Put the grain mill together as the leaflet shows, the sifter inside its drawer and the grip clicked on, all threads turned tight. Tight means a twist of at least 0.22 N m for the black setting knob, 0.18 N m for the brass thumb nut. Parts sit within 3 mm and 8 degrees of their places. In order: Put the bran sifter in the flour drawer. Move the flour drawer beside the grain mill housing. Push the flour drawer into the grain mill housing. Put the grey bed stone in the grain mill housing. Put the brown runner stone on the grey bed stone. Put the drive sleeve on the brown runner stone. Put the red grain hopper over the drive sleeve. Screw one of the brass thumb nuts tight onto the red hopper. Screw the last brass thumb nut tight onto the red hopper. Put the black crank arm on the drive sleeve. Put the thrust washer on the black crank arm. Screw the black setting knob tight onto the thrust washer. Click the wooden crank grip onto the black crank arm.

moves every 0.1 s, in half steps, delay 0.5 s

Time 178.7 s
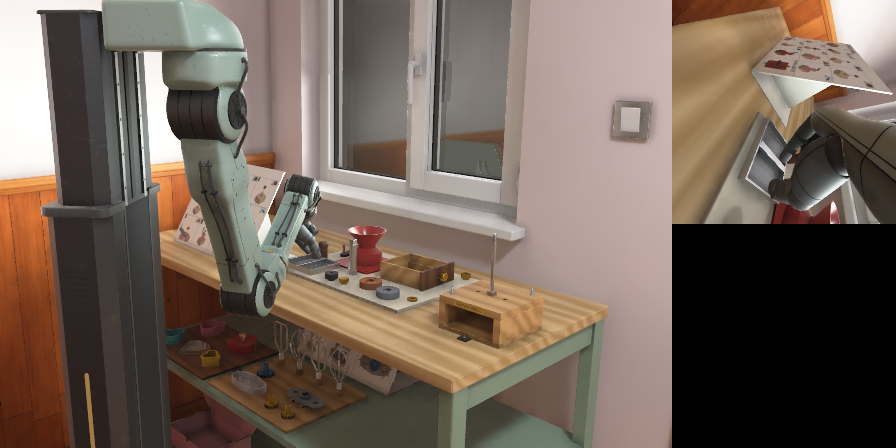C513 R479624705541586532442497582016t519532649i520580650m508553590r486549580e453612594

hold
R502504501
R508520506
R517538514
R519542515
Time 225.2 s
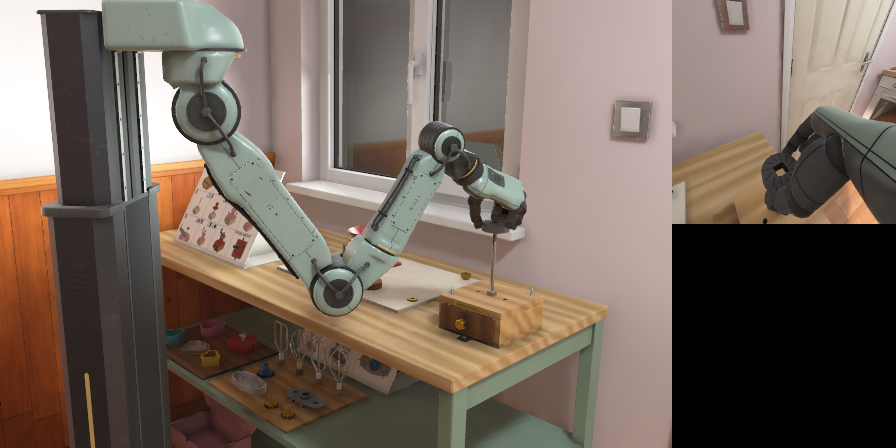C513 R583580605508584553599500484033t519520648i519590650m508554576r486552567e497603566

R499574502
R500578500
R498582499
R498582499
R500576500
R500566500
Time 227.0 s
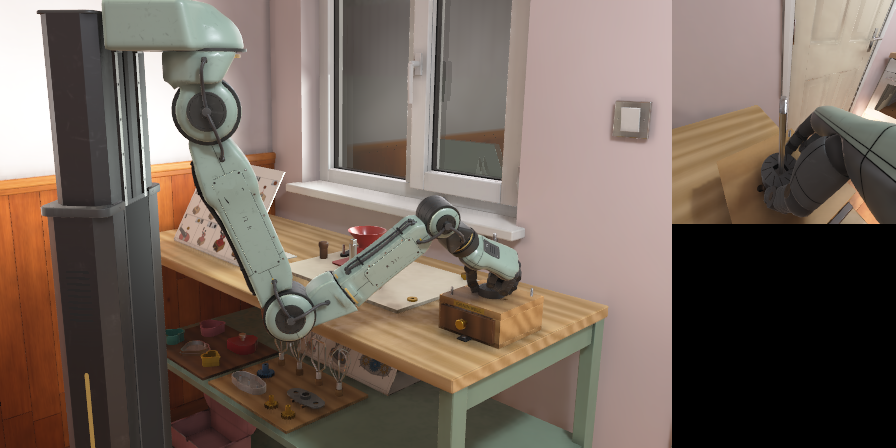C513 R583616605508584553599500485033t520520649i519591650m508554576r486552567e475614563

Rt500495500i500505500m500500501r500500501
Rt500492500i501508500m500499506r500498505
Rt500492500i500509500m500498509r500499506
Ri500505500m500498509r500499506
Rt500498500m500500507r500499506
Rr500498505
Rr500498504
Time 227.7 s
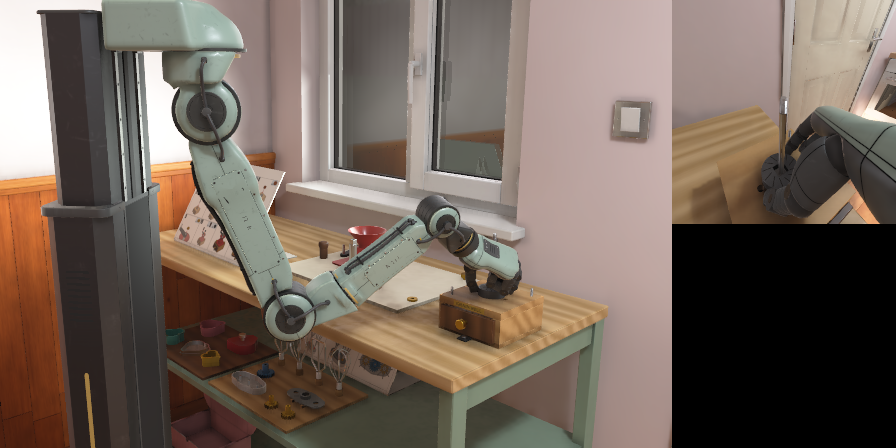C513 R583616605508584553599500485040t520515649i519596650m508554577r486552568e475614563

Rm500500501
Rm500500501r500500502
Rr500500501
hold
R497492488t500499500i500502500
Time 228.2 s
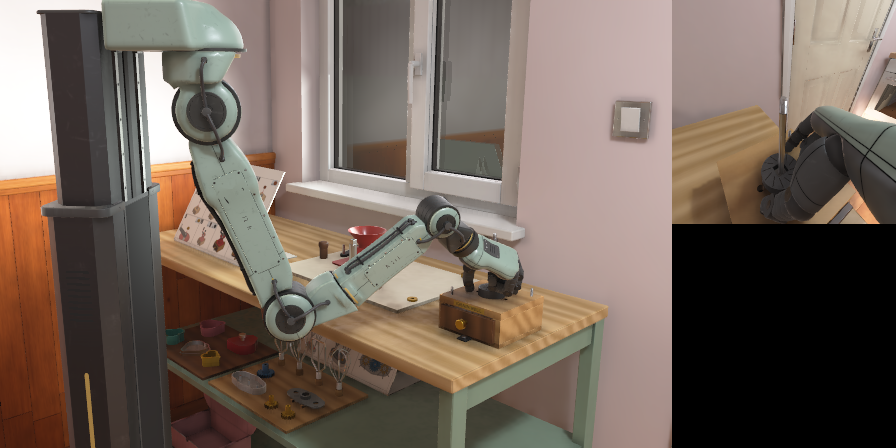C513 R583616605508584553599500485049t520509649i519602650m508552588r486549578e475614563

R495476465
R483464448500498500500
R468456441502496501500t500499500
R447464468502496501500
R426484515501496498500
R419502553501496498500
R423512571501498498500
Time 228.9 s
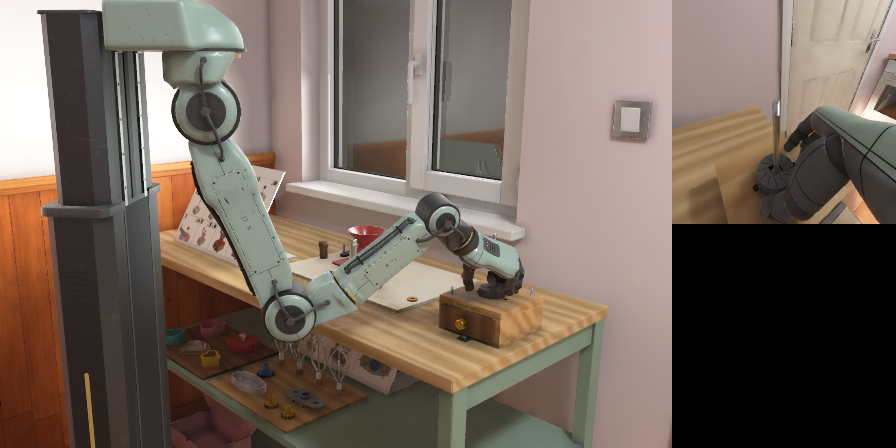C513 R582613600509584553599500485051t520508649i519604650m508552589r486548580e475614561

R432518579501498498500
R440522582
R444524586503496500500
R447524589
R449524587503494502500
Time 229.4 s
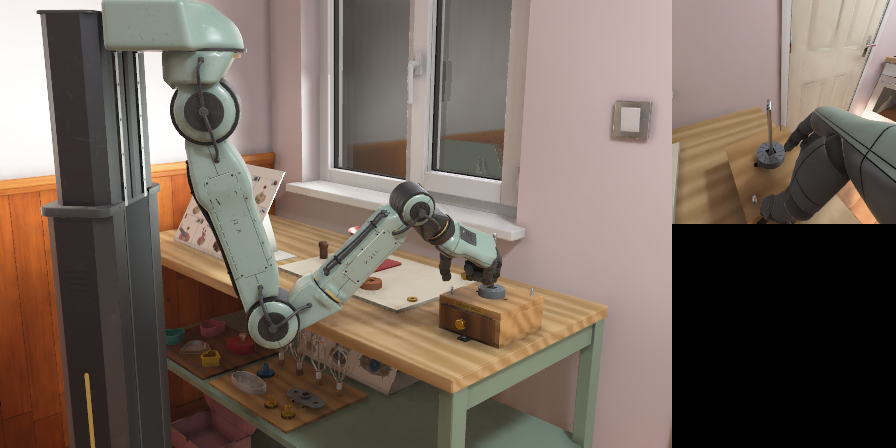C513 R565607601508583554599498487051t520508649i519604650m508552589r486548580e462618561

R450526585503494502500
R450526585503496502500
R446524584503496502500
R444522583502496501500
R442522582502496501500
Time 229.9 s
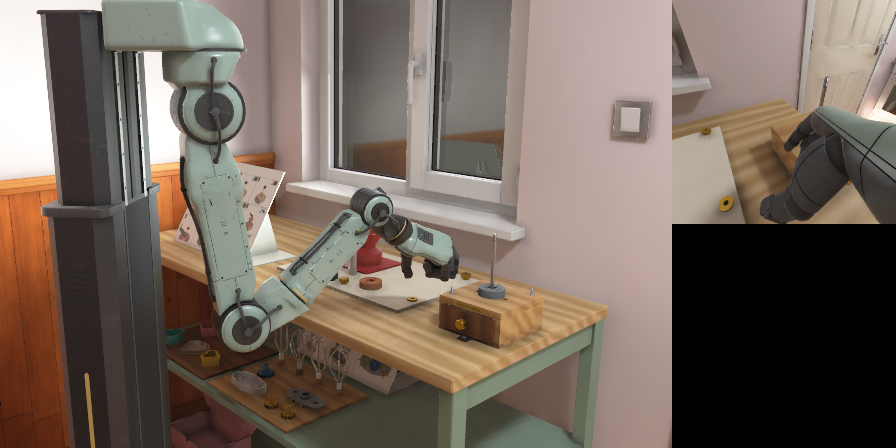C513 R548614624508583555599498489051t520508649i519604650m508552589r486548580e450619562

R443522575502496501500
R449518564
R459514552502498501500
R469508539
R480506525502498501500
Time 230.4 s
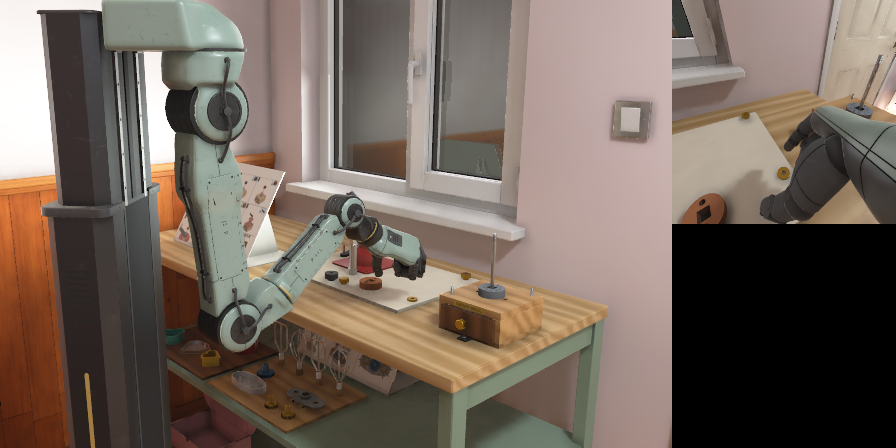C513 R533620648505582557600499493051t520508649i519604650m508552589r486548580e446620563

hold
hold
hold
hold
R499520514t500502500
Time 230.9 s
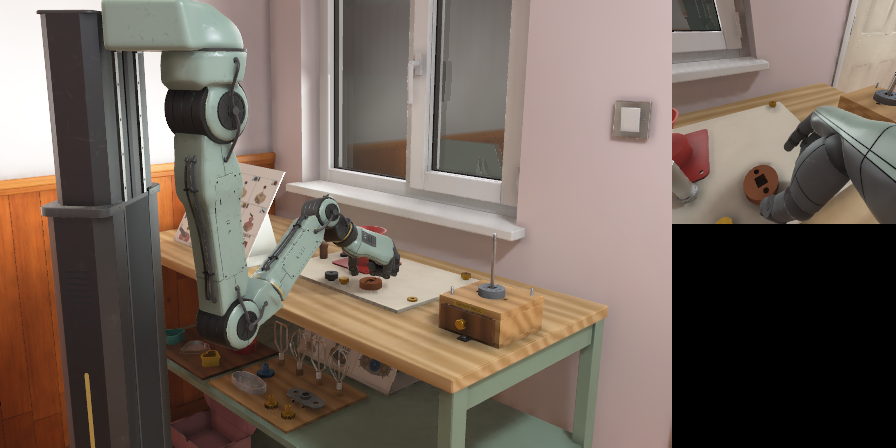C513 R521625663503582557600500494051t520508649i519604650m508552589r486548580e446620565

R500538528t500505500i500497500
R502540530
R501532521t500505500i500497500
R500518510t500504500i500497500
Rt500504500i500496500
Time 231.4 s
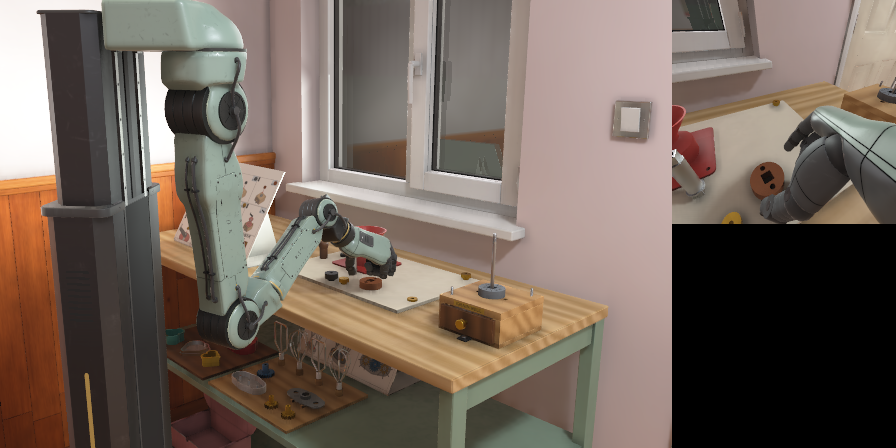C513 R520626664503582558600500495051t520508649i519604650m508552589r486548580e446620565

Rt500504500
Rt500504500i500496500
Rt500504500i500496500
R500500500t500504500i500495500
Rt500499500i500495500
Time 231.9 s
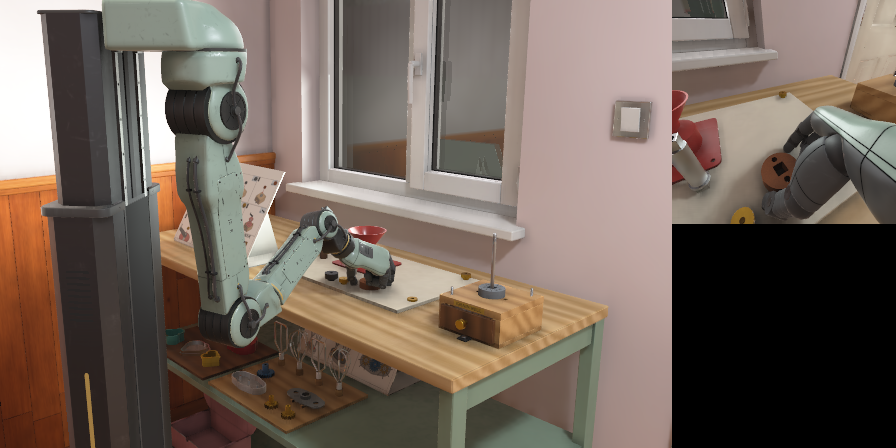C513 R521633669503582558600500495041t520515649i519599650m508552589r486548580e446619566

Ri500495500
Rt500504499i500495499
Rt500513498i501489498m500500497r500500497
Rt501520497i502483497m500500496r500500496
Rt501519497i502482497
R500496500t502520497i503480497m500500496r500500496
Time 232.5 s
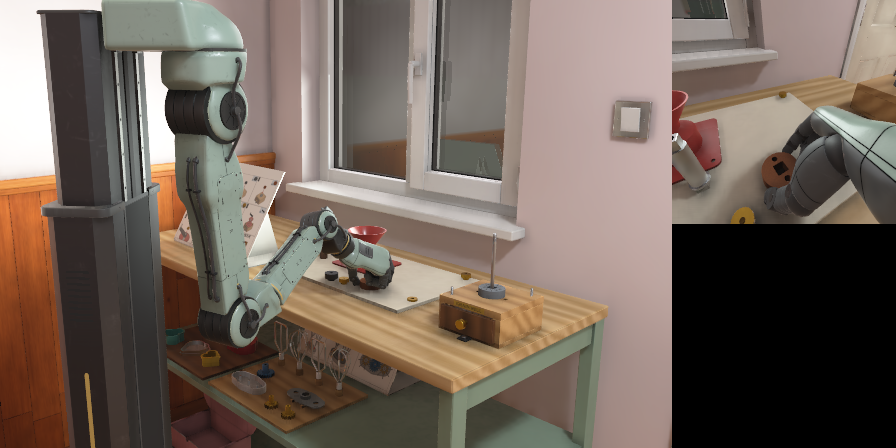C513 R521633669503582558600500495035t520518649i519592650m508552589r486548580e446619566

R502480497m500500496
R506458492m500500496r500500497
R521440476i502481496m500500496r500501497
R536430457
R548426446m500500497r500501497
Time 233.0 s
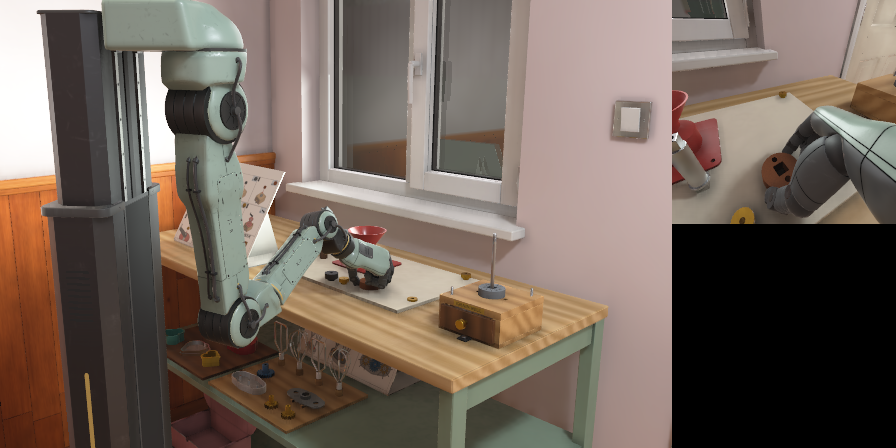C513 R521633669503582557600500495032t519520648i519591650m508553585r486548576e446619566

R552426441502500501500m500501497r500501497
R556430440503502500500
R560434438
R561438436498504499500m500501499r500502499
R562440435498506499500
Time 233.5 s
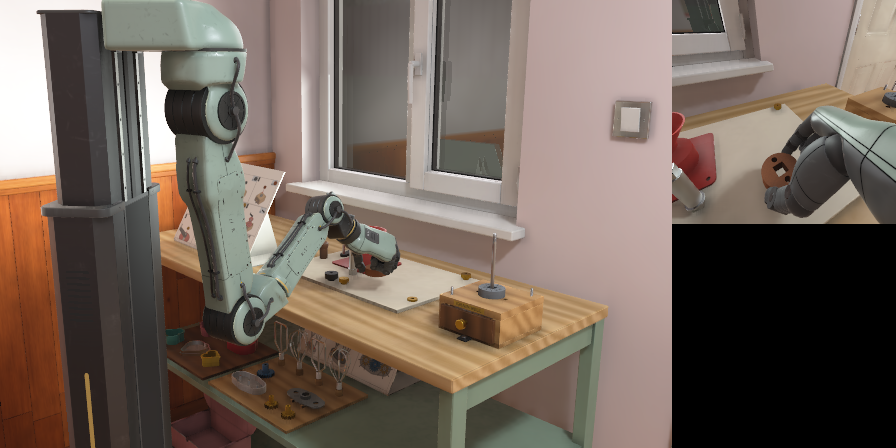C513 R526619662503582558600500495032t519520648i520590650m508553579r486549571e450619569

R564444433500506500500
R566444433500506500500
R566448433
R566450433500504500500
R569450432500506500500
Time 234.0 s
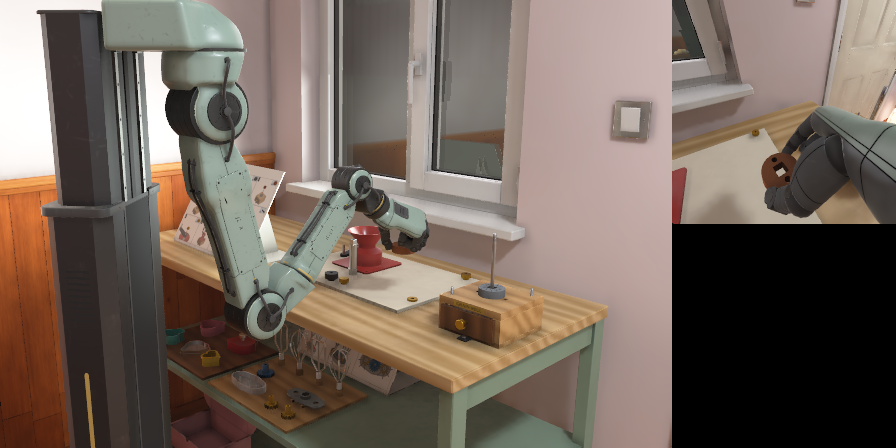C513 R545599644505581559600500492033t519520648i520590650m508554576r486552568e462616573

R569452432
R569456430
R569460430498502499500
R562470435498504499500
R550486443497504500500
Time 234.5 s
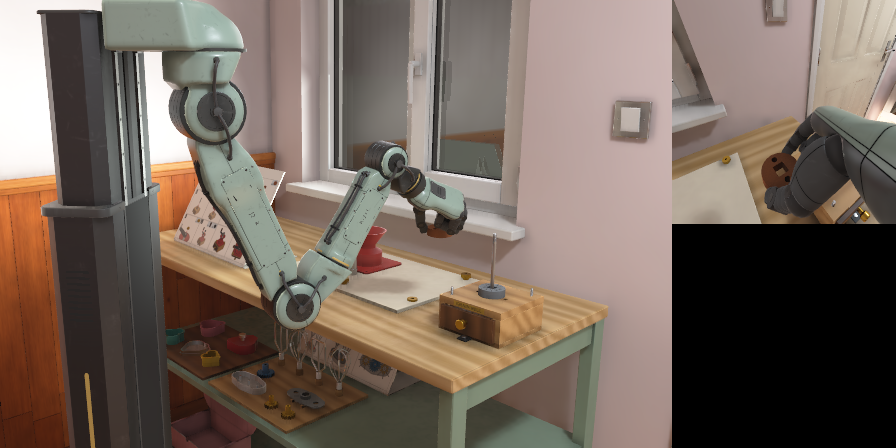C513 R562586627506581559599500489033t519520648i520590650m508554576r486552567e481610573

R530508462497504500500
R512524482
R502520494
hold
R500500500
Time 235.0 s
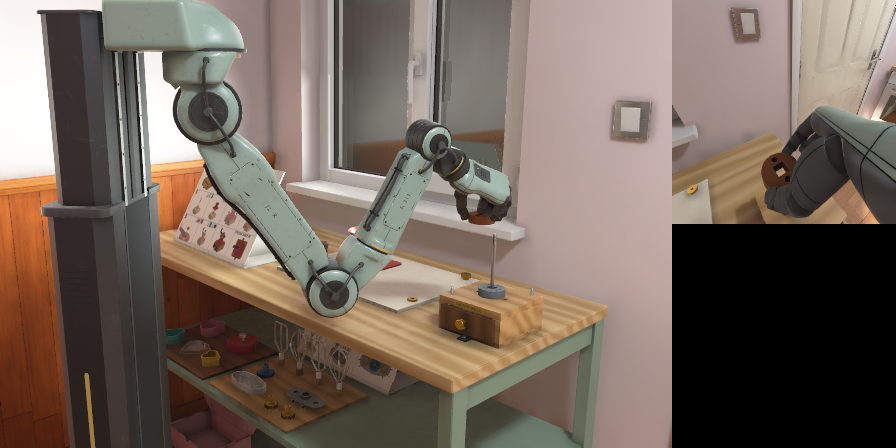C513 R580576608508581558599500486033t519520648i520590650m508554576r486552567e497602566

hold
R500504500
R500522500500502500500
R500546500500504500500
R500564500
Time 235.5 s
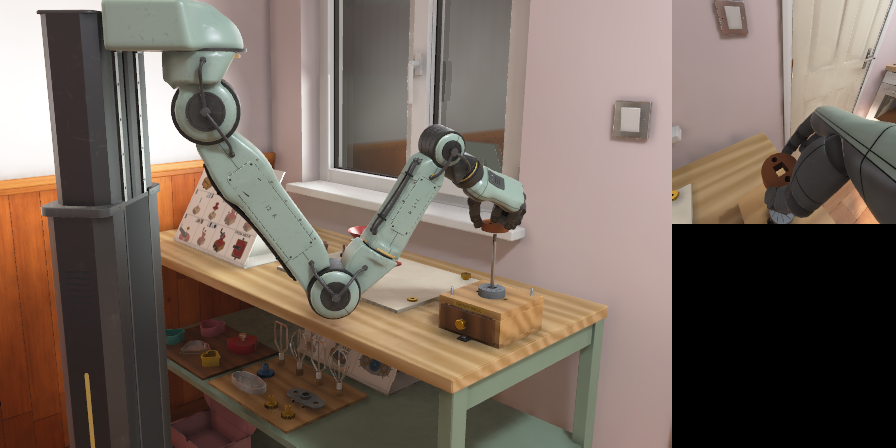C513 R583580604508582557599500485033t519520648i520590650m508554576r486552567e496603565

R500572500
R498574499
R498572499
R500566500
R500556500
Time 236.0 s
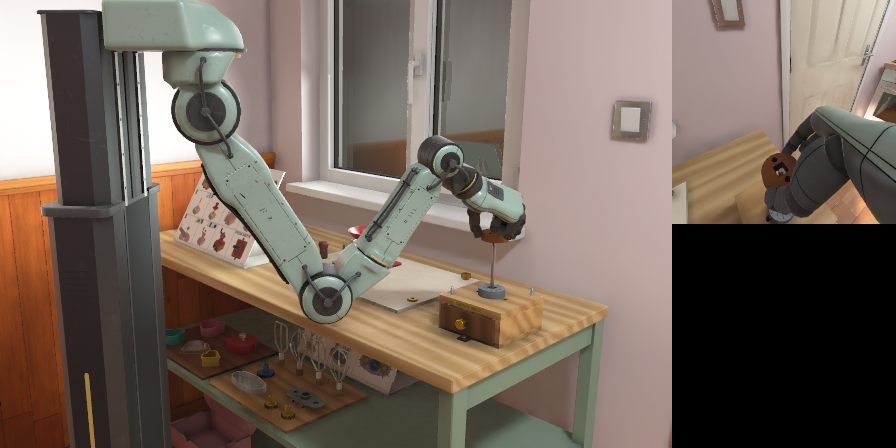C513 R583591605509582557599501483033t519520648i520590650m508554576r486552567e489607564

R500542500
R498528499
R498514499
Rt503521497
R500500500
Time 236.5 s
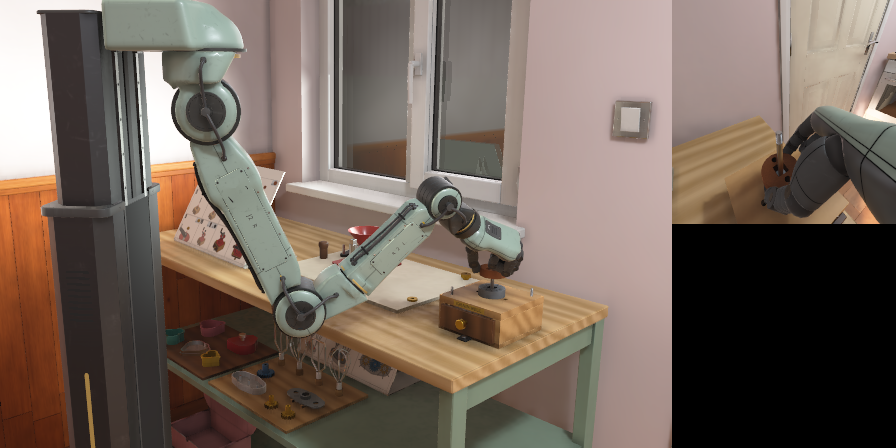C513 R583608605509582557599501484033t519520648i520590650m508554576r486552567e478613563

hold
Rt502515498i502486498
Rt500505499i500495499
Rt499500500i500501500
Rt500499500
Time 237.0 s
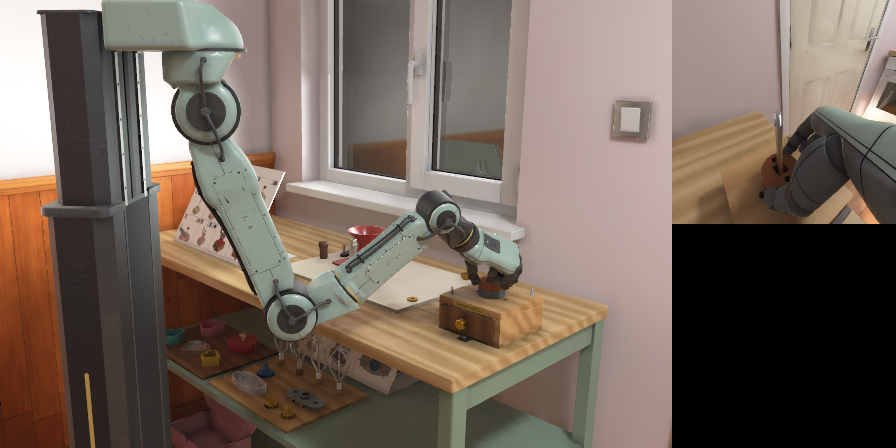C513 R583612605509582557599500483033t520520649i519591650m508554576r486552567e475614562

Rt500499500
Rt500499500i501500500
Rt500497500i500502500
Rt500494500i500507500m500499504r500498503
Rt500492500i500510500m500498508r500497507
Ri500507500m500498509r500497508
Rm500500507r500499507
Rm500500505r500500505
Rm500500504
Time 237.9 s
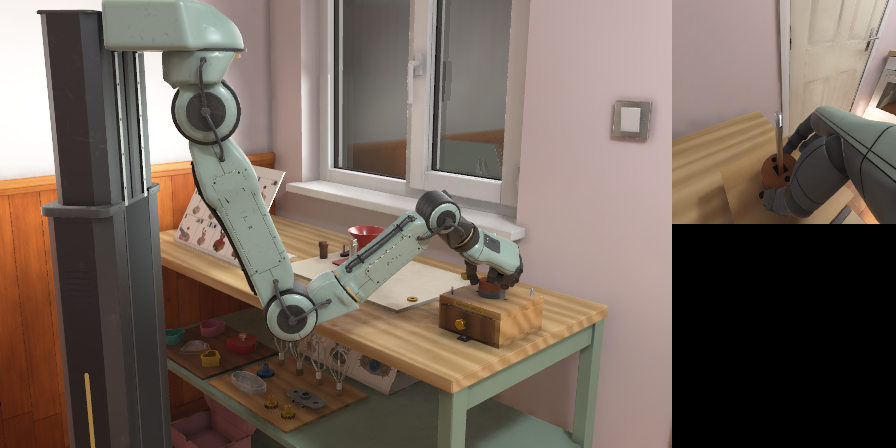C513 R583612605509582557599500483042t520514649i520597650m508554578r486551569e476614562

Rr500500502
hold
hold
R496484476t500504500i500497500
R489468453t500507500i500493500
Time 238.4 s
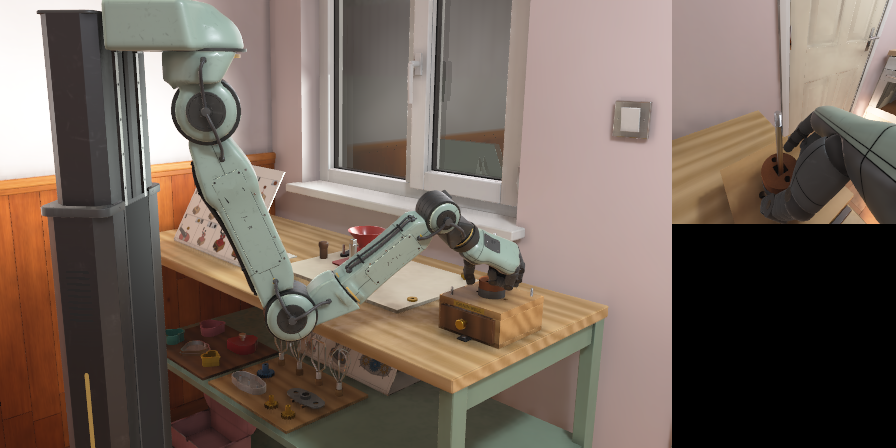C513 R583612605509582557599500483049t520509649i520602650m508552589r486549579e476614562

R471458449503502500500t500510500i500490500
R451460461504506501500t500511500i500490500
R433480503503508500500t500504500i500496500
R422500550501508498500t500498500
R419512573501506498500t499500500i500498500
R425514578501506498500t500501500i500498500
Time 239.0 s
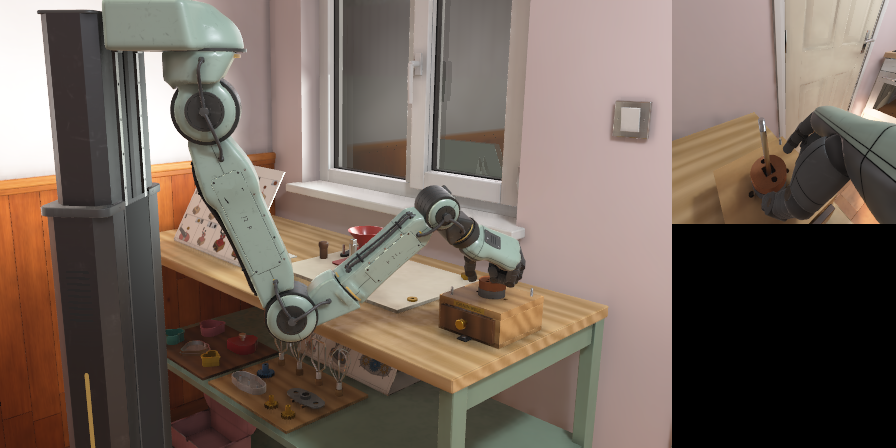C513 R580606597510581558598500483039t520516649i520596650m508552590r486549580e475614560

R431514580501506498500t501509499i501491499m500500498r500500498
R434514583501504498500t500501500i500499500m499500500r500499500
R436514587503502500500t500502500i500499500m500500501r500500501
R439516589503502500500i499503500
R442514589
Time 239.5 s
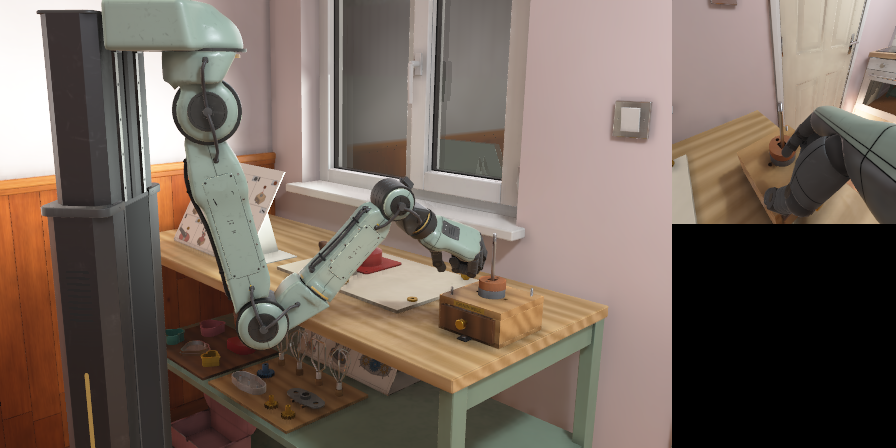C513 R560605608516580558597499475032t519520649i520590650m508552590r486549580e458618562

R445514589500500500500
R446514590
R446514590502500501500
R448514591
R449514593502500501500
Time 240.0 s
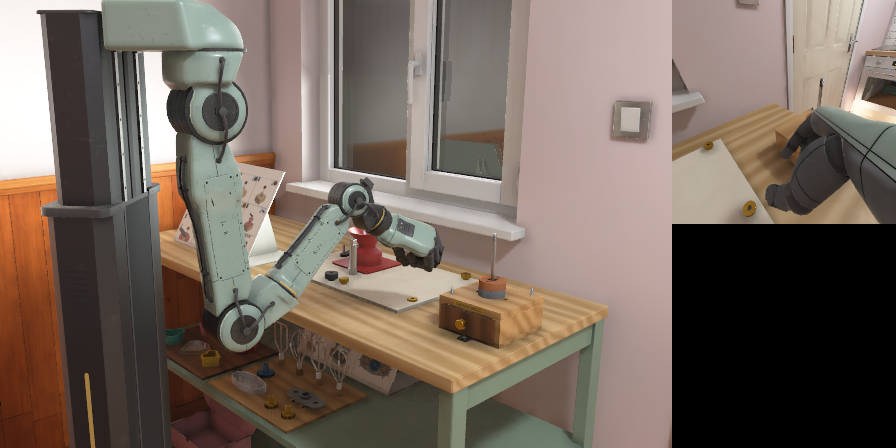C513 R541609634520579558596497471027t520524649i520588650m508552590r486549580e447620562

R449514593
R448516591
R448516591500500503500
R449514587502500504500
R452512579
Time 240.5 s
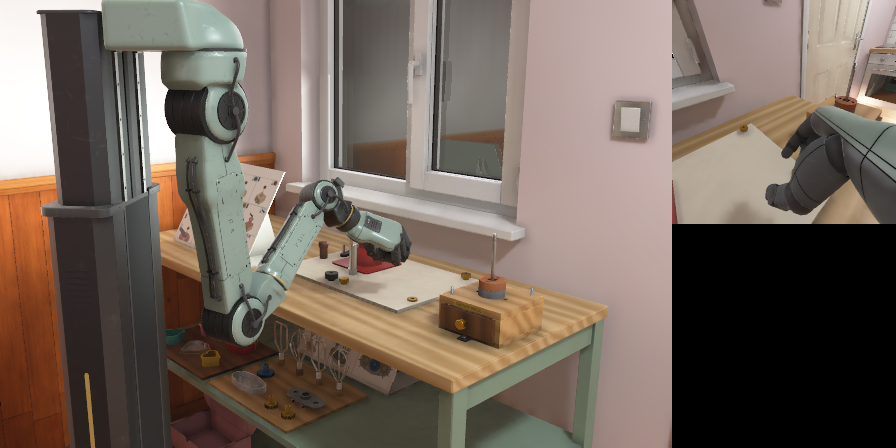C513 R528613657521579558595497470027t520524649i519589650m508552590r486549580e448619569

R458512566502500501500
R467510551
R477508535502500501500
R488504518
hold
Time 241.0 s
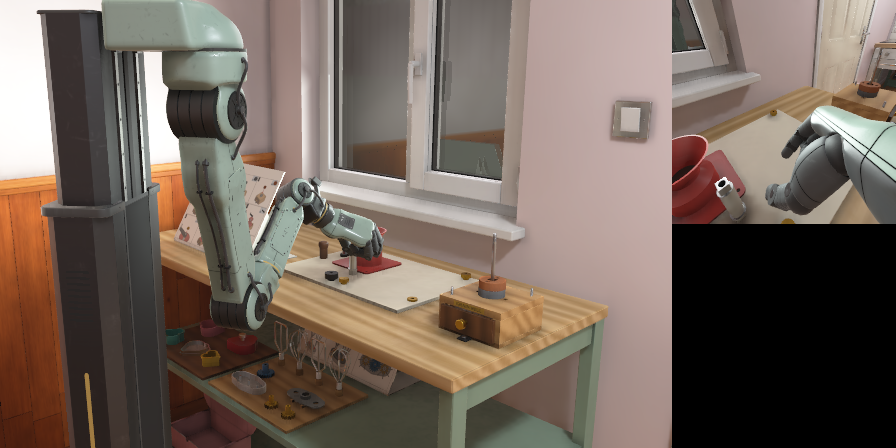C513 R513617681520579558595499469027t520524649i519589650m508552590r486549580e449616582

hold
hold
hold
R504520514t500502500i500499500
R509538527500502500500t500505500i500496500
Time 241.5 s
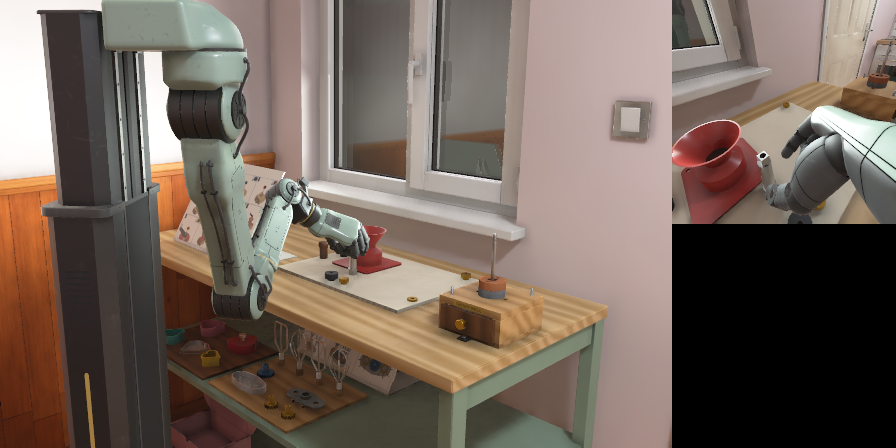C513 R508619690520578559595500468027t520524649i519589650m508552590r486549580e448615588

R510538529
R507530523t499504500i500496500
R503516512t499504500i500496500
Rt500504500i501496500
Rt500504500i500496500
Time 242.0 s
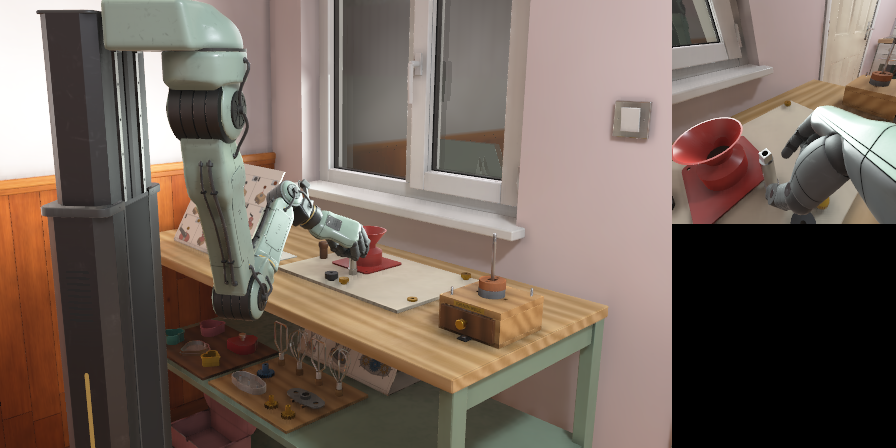C513 R509623693520579559595500468025t520526649i520587650m508552590r486549580e448615589

Rt500504500i500496500
Rt500504500i500496500
Rt500504500i500496500
Rt500504500i500496500
Rt500504500i501496500
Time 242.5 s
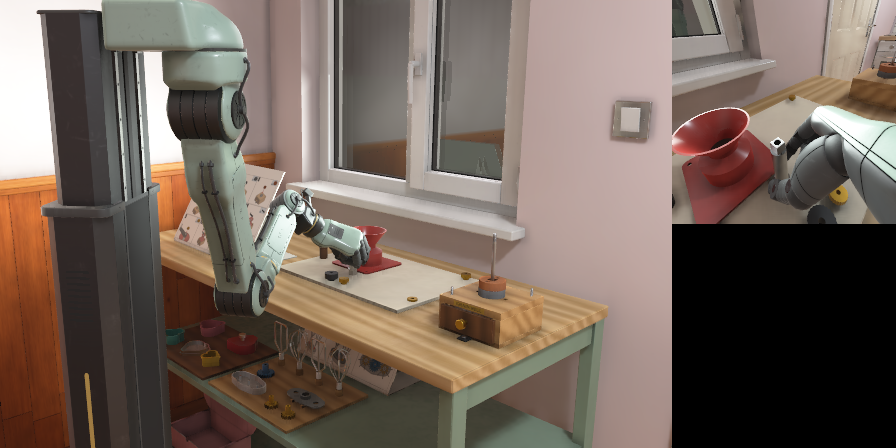C513 R510627696520578559595500468015t519532649i520581650m508552590r486549580e449614590

Rt500499500i501496500
Ri501496500
Rt500505499i500497499m500500499r500500499
Rt501511497i501492497m500500497r500500497
Rt502516496i502487496m500499496r500500496
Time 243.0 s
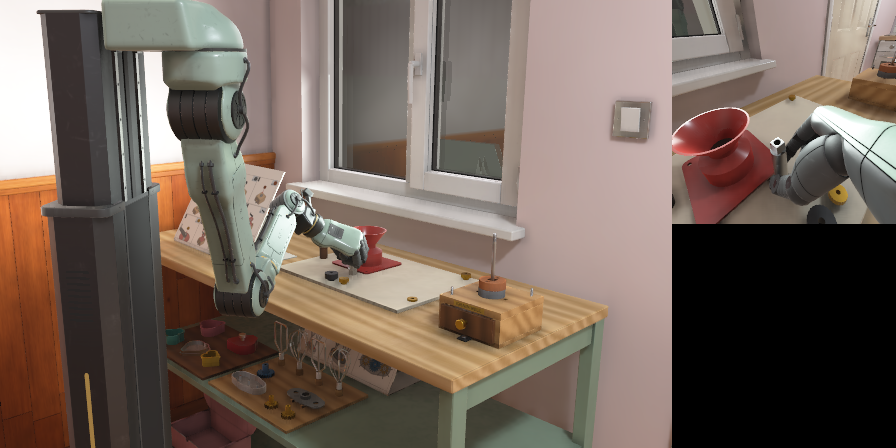C513 R509627696520578559595500468006t520538649i521575650m508552590r486549580e449614590

Ri502487496m500500496
Ri502487496m500500496r500500497
Rt501514496i502486495m500500496r500500497
Rm500500496r500500497
Rm500500496r500501497
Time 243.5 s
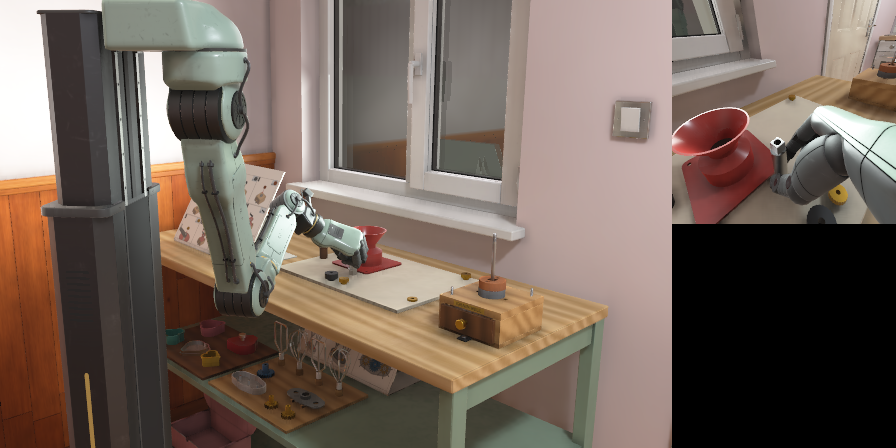C513 R510627696520578559595500468004t519539648i522573650m508552587r486549577e449614590

Rt502514496m500500496r500501497
R500496500
R500478500i502487496m500501497r500501497
R502456497
R510432485502500501500
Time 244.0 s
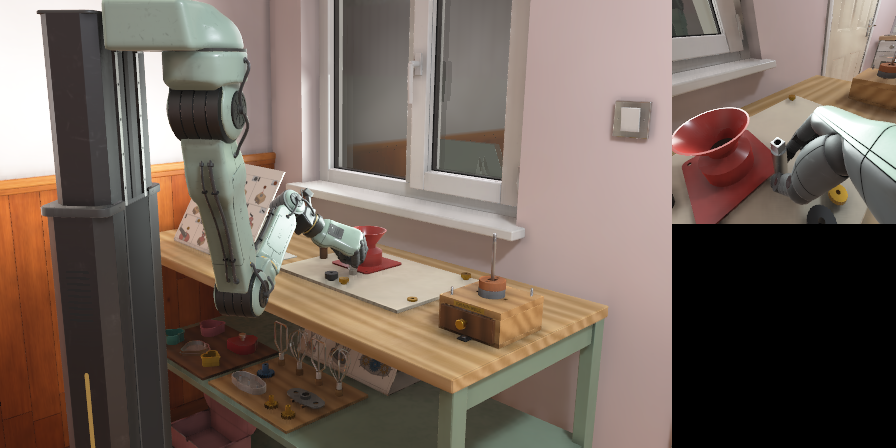C513 R510627696520578559595500468004t519539648i521573650m508552580r486549572e449614590

R521418471500498503500m500501499r500501498
R539420451
R554432436500498500500
R561444426
R563450425
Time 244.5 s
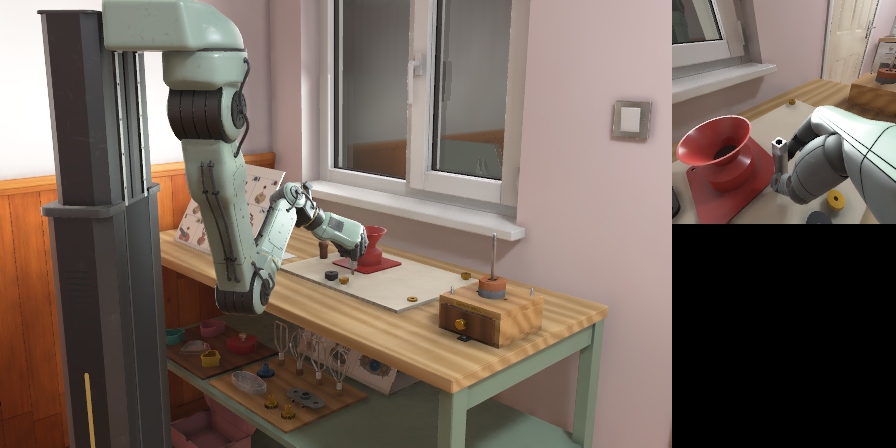C513 R510618695520578559595500468004t519540648i521573650m508553577r486551569e450613592

R564456423
R565458421
R565460421
R566460420
R566462420
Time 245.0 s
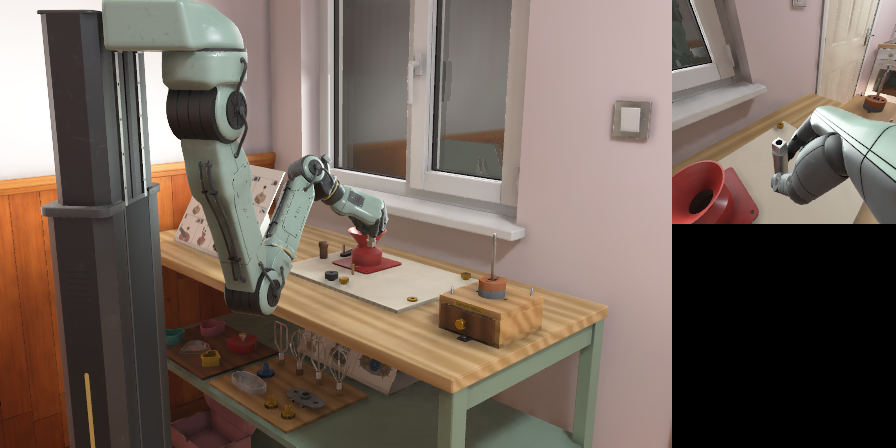C513 R525601677518578559595501470004t518540648i521573650m508554576r486551567e456613590

R566462420
R565464419498502499500
R565464419
R562464419
R563462417t504514496
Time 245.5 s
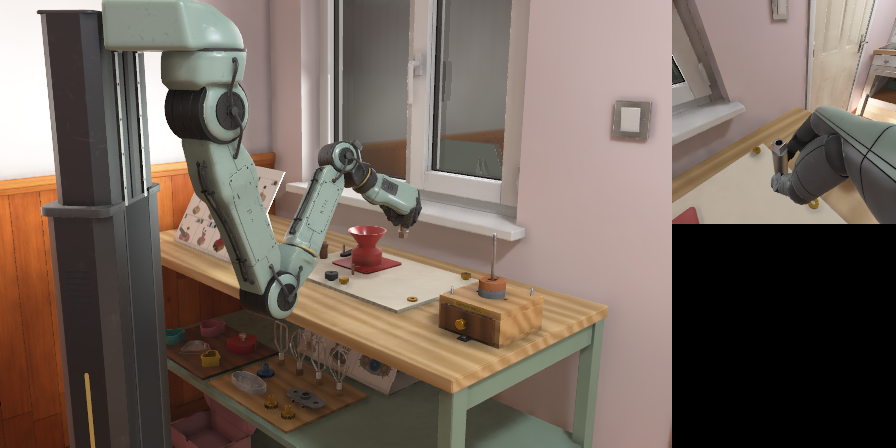C513 R545589654518578559595501470004t518540648i521573650m508554576r486551567e466613586

R562464416
R562464416
R562464416
R560468418
R554474423500502497500
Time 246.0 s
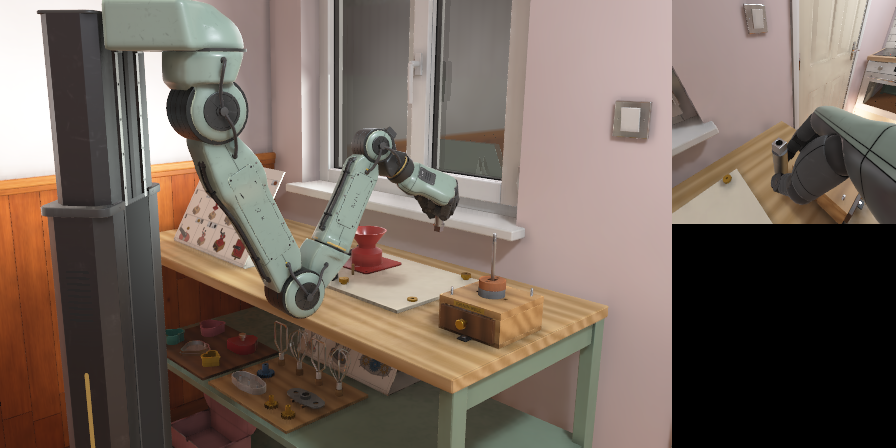C513 R561580633518579559595501469004t518540648i521573650m508554576r486551567e480609581

R545482434
R531502455
R516520477
R505518494
hold
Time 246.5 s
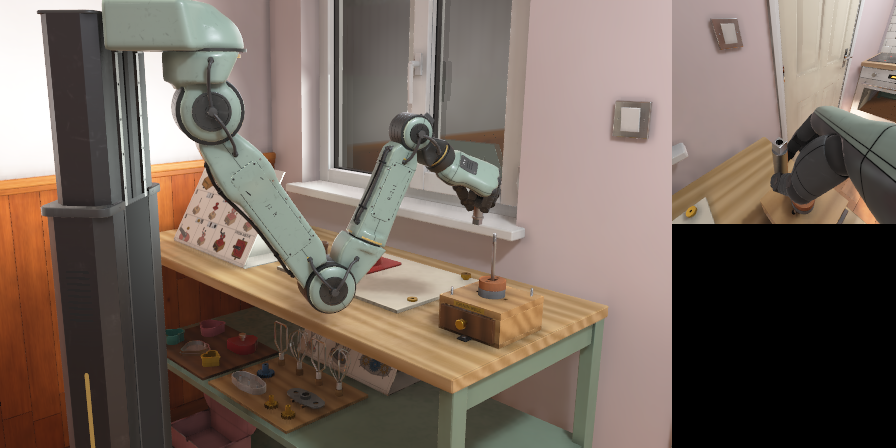C513 R578571611519579559595500469005t519540648i521573650m508554576r486551567e495603572

hold
R498498499
hold
hold
R497500500498506499500
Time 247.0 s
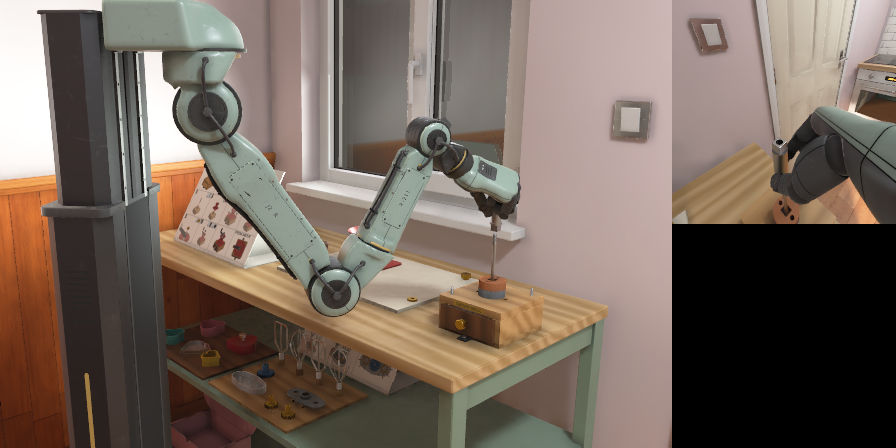C513 R583574605520578559595500469004t519540648i521573650m508554576r486551567e495603568

R496504502494516501500
R495506503494516501500
R496508502497508500500
R500510500
R501510498
hold
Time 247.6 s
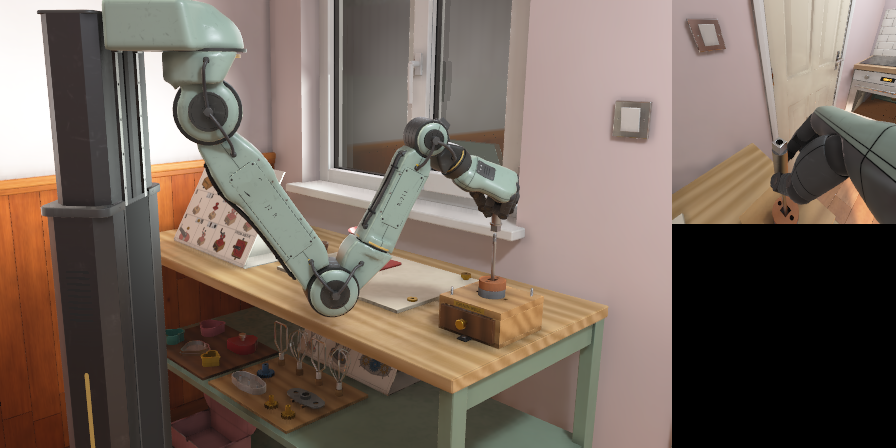C513 R583574604523579556593499463004t519540648i521573650m508554576r486551567e494604570

hold
hold
hold
R498522499
R500544500
